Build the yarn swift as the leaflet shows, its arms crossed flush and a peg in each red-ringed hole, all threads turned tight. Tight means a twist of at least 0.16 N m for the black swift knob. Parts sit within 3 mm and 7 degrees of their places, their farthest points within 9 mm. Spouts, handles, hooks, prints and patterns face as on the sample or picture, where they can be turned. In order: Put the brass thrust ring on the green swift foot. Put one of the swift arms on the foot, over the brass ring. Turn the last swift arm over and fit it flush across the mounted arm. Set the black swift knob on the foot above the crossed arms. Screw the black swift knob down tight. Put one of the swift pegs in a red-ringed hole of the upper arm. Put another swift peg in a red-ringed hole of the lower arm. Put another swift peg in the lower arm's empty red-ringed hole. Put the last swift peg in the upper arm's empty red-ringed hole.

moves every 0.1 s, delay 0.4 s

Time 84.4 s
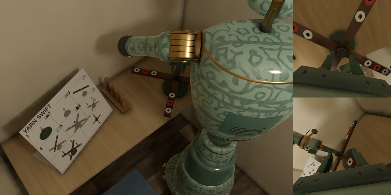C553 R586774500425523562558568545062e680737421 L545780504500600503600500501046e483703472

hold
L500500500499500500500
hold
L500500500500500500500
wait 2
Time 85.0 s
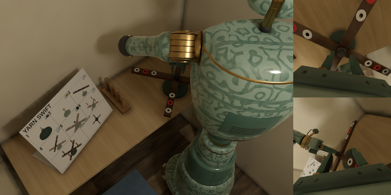C553 R586774500425523562558568545062e680737421 L545781504500600501600500501046e484703473

L499507499500500500494
L499514500
L499517500
L499515500
L500509499
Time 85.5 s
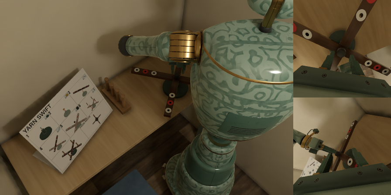C553 R586774500425523562558568545062e680737421 L545781504500600500600500501046e484703473

hold
hold
hold
hold
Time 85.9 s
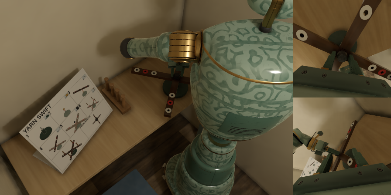C553 R586774500425523562558568545062e680737421 L544788504500600500600500501040e486705472

hold
L500500500500500500460
hold
hold
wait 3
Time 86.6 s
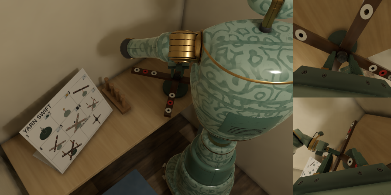C553 R586774500425523562558568545062e680737421 L544788504500600500600500501040e486706472

L500499500500505500500
L500499500500514500500
L500499500501525500500
L500499500501535500500
L500499500500541500500
L500499500500543500500
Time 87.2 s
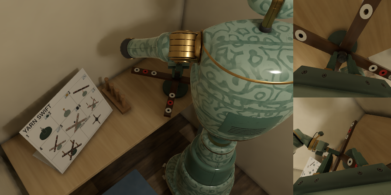C553 R586774500425523562558568545062e680737421 L544788504500600500600500498030e486706472

L500499500501542500500
L499499500501542500500
L499499500501538500500
L499499500501530501500
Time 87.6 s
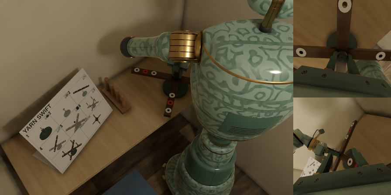C553 R586774500425523562558568545062e680737421 L544788504500600500588500453030e486705473

L499499500501520501500
hold
hold
hold
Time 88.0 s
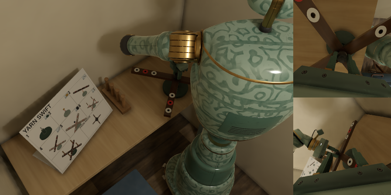C553 R586774500425523562558568545062e680737421 L545788504501600500545499411030e486703475

L499499501501500500510
hold
hold
hold
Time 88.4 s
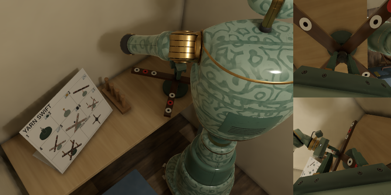C553 R586774500425523562558568545062e680737421 L545788504501600500528499404030e486703475

L500500499500493500500
L500500499500481500500
L500500500500467500500
L501500500499455500500
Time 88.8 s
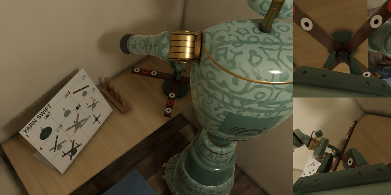C553 R586774500425523562558568545062e680737421 L544788504501600500528500404040e485702475

L501500500499448500500
L500500500500446500500
L500500500500446500500
L500500499499445500500
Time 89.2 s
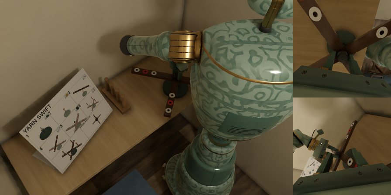C553 R586774500425523562558568545062e680737421 L544788504501600501560500420040e485703474

L500499499499445500500
L500499500500445500500
L500500500500445500500
L500500500500446500500
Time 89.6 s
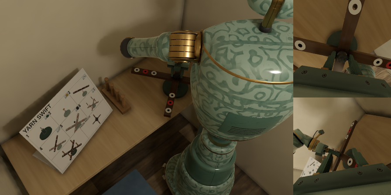C553 R586774500425523562558568545062e680737421 L544788504500600500599500488040e486705473

L500500499500446500500
L500500499499446499500
L500500500499445499500
L500499500500445500500
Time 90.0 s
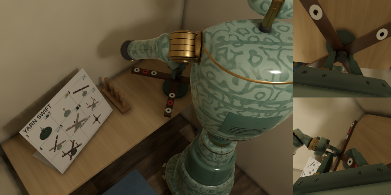C553 R586774500425523562558568545062e680737421 L544788504499600500576500564040e486707471

L500499500500446500500
L500500500499446500500
L501500499499445500500
L501499500500445500500
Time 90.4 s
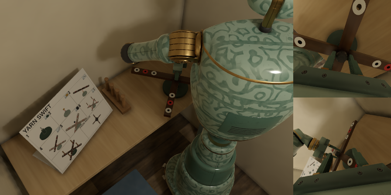C553 R586774500425523562558568545062e680737421 L544788504500600500506500600040e486710469

L500500500500445499500
L500500500499445499500
L500500500499446500500
L500500500500446500500
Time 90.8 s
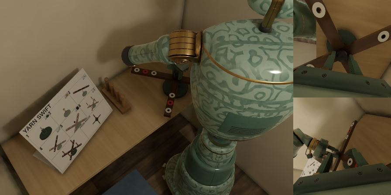C553 R586774500425523562558568545062e680737421 L544788504499600500431500573040e487712467

L500500499500451500500
L500499499500460500500
L500499500500474500500
L500500500500489499500
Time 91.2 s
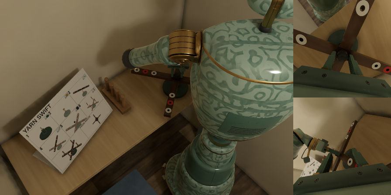C553 R586774500425523562558568545062e680737421 L544788504500600499400500500040e488714465

hold
L500500500500500500500
hold
hold
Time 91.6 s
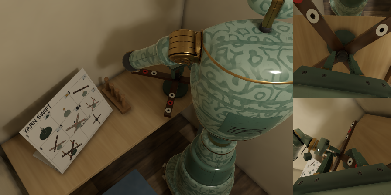C553 R586774500425523562558568545062e680737421 L544788504500600500413500451040e488716463

L500499500500500500460
hold
hold
hold
hold
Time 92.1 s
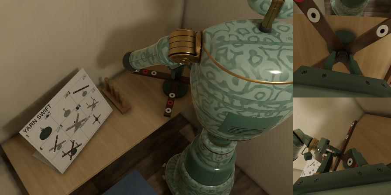C553 R586774500425523562558568545062e680737421 L544788504500600500413500451040e488716463

hold
L501500500500507500500
L501500500500519500500
L501500500501532500500
L501500500501544500500
L501500500500552500500
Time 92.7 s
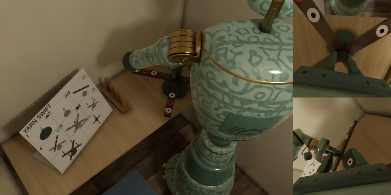C553 R586774500425523562558568545062e680737421 L544788504500600499412500452031e488716463

L500499500500554500500
L500499500501554500500
L500499500501553500500
L500499500501554500500
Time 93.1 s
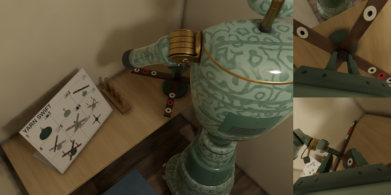C553 R586774500425523562558568545062e680737421 L544788504500600499400500503031e488715464

L500499500501554501500
L500499500501554501500
L499499501501554500500
L499499501501554500500
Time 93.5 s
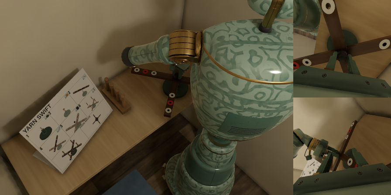C553 R586774500425523562558568545062e680737421 L544788504500600499432501574031e487712466

L499499501502554500500
L499499501502553500500
L499499501502554500500
L499499501502554500500
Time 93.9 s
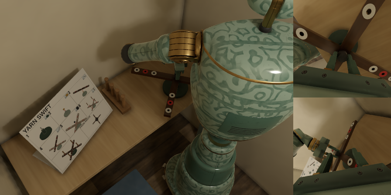C553 R586774500425523562558568545062e680737421 L544788504500600499507501600031e487710469

L500499502502554500500
L500499502502554500500
L500499502502553500500
L500499502502553500500
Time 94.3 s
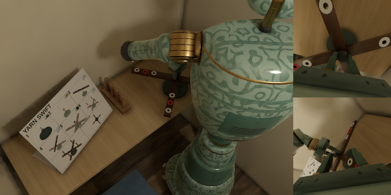C553 R586774500425523562558568545062e680737421 L544788504500600499576501564031e486708470

L500499502501554500500
L500499502501554500500
L500499502501554500500
L500499502501548500500
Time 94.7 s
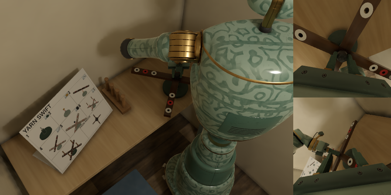C553 R586774500425523562558567545062e680737421 L544788504500600500599500490031e486706472

L501499501501539500500
L501499501501526500500
L501499501501512500500
hold
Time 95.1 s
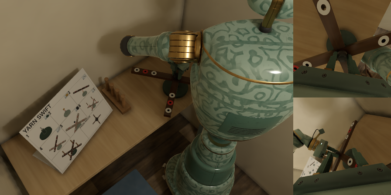C553 R586774500425523562558568545062e680737421 L544788504500600500563500422031e486704474

hold
L501499501501499499510
L501500501501497499509
L500500501500487500500
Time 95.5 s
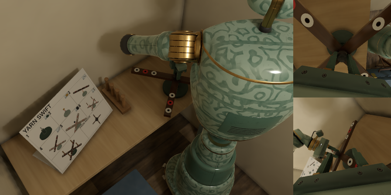C553 R586774500425523562558568545062e680737421 L544788504500600499535500406031e486703475

L500500500500475500500
L500500500500462500500
L500500499500452500500
L500500499500447500500
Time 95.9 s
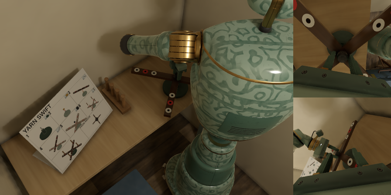C553 R586774500425523562558568545062e680737421 L544788504501600500538500408041e486703475

L500499500500446500500
L501500499499446500500
L501500500499446499500
L500500500500446500500
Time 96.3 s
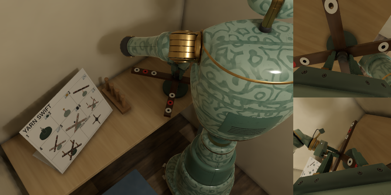C553 R586774500425523562558568545062e680737421 L544788504500600501584500446040e486704474

L499499500500447500500
L500499499499447500500
L500500499499446500500
L500500500500446500500
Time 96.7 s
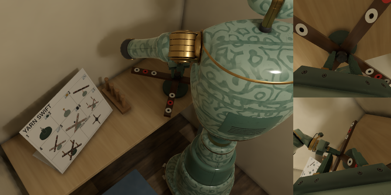C553 R586774500425523562558568545062e680737421 L544788504500600500597500524040e486706472

L500500500500446500500
L500500500500447499500
L500500500499447499500
L500499500499446500500
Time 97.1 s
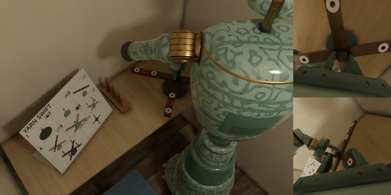C553 R586774500425523562558568545062e680737421 L544788504499600500551500586040e486708470

L500500499499446500500
L501500500500447500500
L500500500500447500500
L500499500500446500500
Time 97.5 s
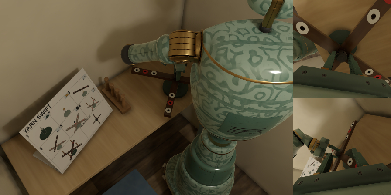C553 R586774500425523562558568545062e680737421 L544788504500600500473500596040e487711468

L500499499499446499500
L500500499499447499500
L500500500500448500500
L500500500500456500500
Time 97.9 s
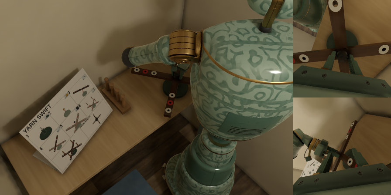C553 R586774500425523562558568545062e680737421 L544788504500600500412500548040e487713466

L501500500500468500500
L501500500500482500500
hold
hold
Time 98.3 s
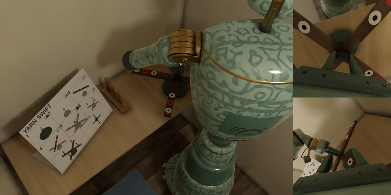C553 R586774500425523562558568545062e680737421 L544788504500600500404500472040e488715463

hold
L500499500500500500460
hold
hold
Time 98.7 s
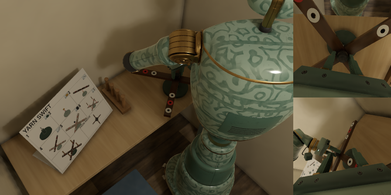C553 R586774500425523562558568545062e680737421 L544789504500600500413500451040e488716463

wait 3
L501499500500507499500
L501499500500519499500
L501499500500533500500
L501499500501545500500
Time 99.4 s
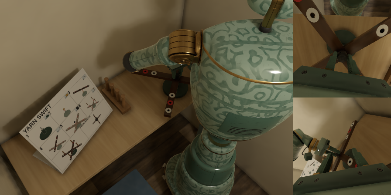C553 R586774500425523562558568545062e680737421 L544788504500600500413500451031e488716463

L501499500501552500500
L500499500501554500500
L500499500500554500500
L500499500501555500500
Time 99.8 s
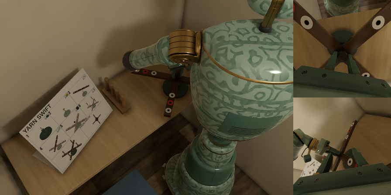C553 R586774500425523562558568545062e680737421 L544788504500600499403500476031e488715463

L500499500501555500500
L500499500501555501500
L500499500501555501500
L500499501501555501500
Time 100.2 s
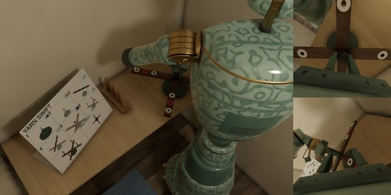C553 R586774500425523562558568545062e680737421 L544789504500600499415500553031e487713466

L499499501501555500500
L499499501502554500500
L499499501502554500500
L499499501502555500500
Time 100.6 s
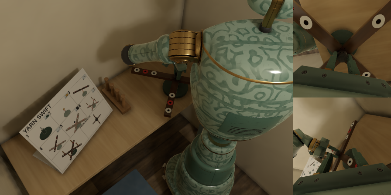C553 R586774500425523562558568545062e680737421 L544789504500600499480501598031e487711468

L500499501502555500500
L500499502502555500500
L500499502501554500500
L500499502501554500500
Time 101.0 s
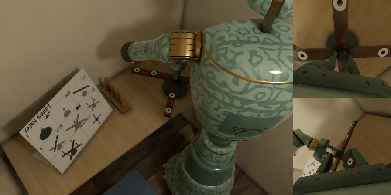C553 R586774500425523562558568545062e680737421 L544789504500600499558501581031e486709470

L500499502502555500500
L500499502502555500500
L500499502501555500500
L500499501501555500500
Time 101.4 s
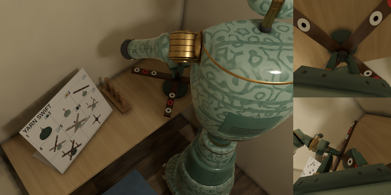C553 R586774500425523562558567545062e680737421 L544789504500600499599500513031e486706472

L500499501501549500500
L501499501501540500500
L501499501501526500500
L501498501501512500500
